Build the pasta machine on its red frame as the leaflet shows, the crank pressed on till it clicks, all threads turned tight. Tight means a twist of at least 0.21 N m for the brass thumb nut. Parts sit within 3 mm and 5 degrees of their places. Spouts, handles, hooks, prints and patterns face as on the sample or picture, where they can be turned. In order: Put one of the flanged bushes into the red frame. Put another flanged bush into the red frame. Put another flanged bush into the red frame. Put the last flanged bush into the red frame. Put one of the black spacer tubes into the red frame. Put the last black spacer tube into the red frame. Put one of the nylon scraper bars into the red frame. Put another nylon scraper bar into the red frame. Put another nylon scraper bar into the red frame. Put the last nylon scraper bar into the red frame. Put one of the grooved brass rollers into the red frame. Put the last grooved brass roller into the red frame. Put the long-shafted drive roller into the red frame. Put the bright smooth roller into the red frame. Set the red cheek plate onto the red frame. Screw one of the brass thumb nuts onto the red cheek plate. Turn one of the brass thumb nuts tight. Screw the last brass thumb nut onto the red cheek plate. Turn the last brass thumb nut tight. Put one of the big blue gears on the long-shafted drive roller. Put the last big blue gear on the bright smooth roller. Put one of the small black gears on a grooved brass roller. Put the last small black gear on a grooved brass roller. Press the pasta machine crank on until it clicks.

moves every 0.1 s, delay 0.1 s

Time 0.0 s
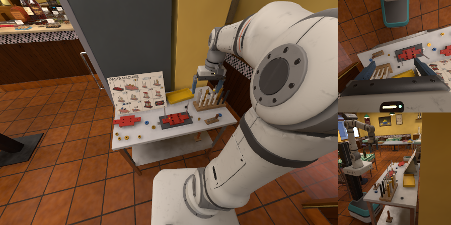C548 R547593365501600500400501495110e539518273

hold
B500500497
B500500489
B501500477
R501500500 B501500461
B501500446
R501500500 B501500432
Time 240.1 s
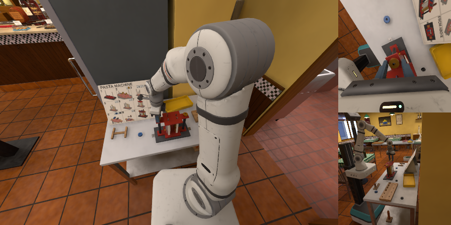C548 R485638357500600501492499600038e523522293

R500500500500443500500
R500500500500443500500
R501500500499443500500
R501500500499443500500
R500500500500443500500
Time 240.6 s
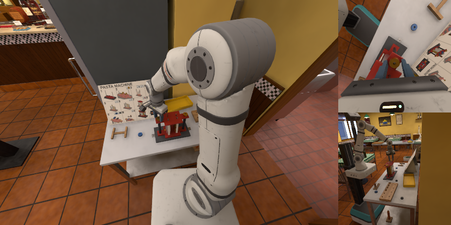C548 R486638357500600500417500556038e523522293

R499500500500443500500
R500499500500442500500
R500500500500442500500
R500500500500443500500
R500500499500443500500
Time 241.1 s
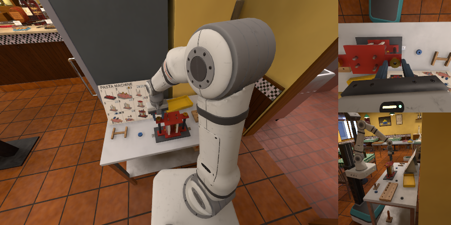C548 R485638357500600501412501452038e523522293

R500499500500443500500
R500500500500443500500
R500500500500443500500
R500500500500442500500
R500499500500442500500
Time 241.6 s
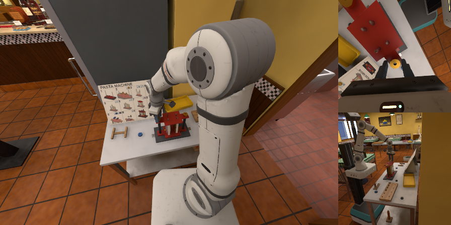C548 R485638357500600501483501402038e523522293

R500499500500443500500
R500500500500443500500
R500500500500443500500
R500500500500443500500
R500500500500443500500
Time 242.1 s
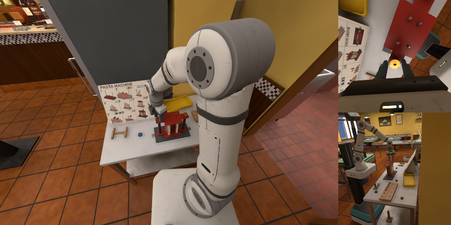C548 R485638357500600500573500432038e523522293

R500500500500443500500
R500500500500443500500
R500500500500446500483
R500500499500463500500
R500500500500482500500
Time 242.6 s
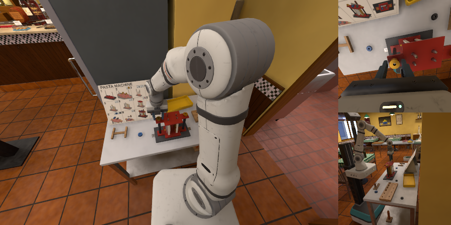C548 R485638357501600501597499524033e523522293

hold
R501499500
hold
R501499500500500500492
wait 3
R501499500500511500500
